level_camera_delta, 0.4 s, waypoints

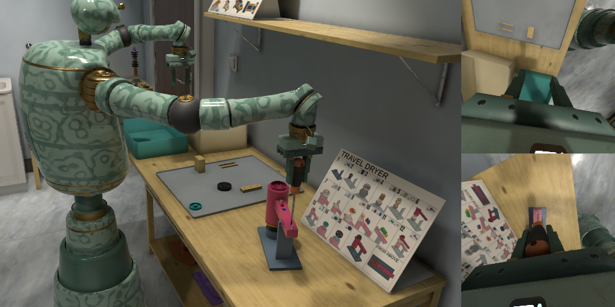R 191 478 1012, 0 100 0, -94 0 -34, 33. L -199 402 1760, 0 100 -1, -89 0 -46, 50. Base. Camera 792, 1 38 93, 100 -3 0

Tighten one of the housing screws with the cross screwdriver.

R499502499499562499490 L501500500 B500500500
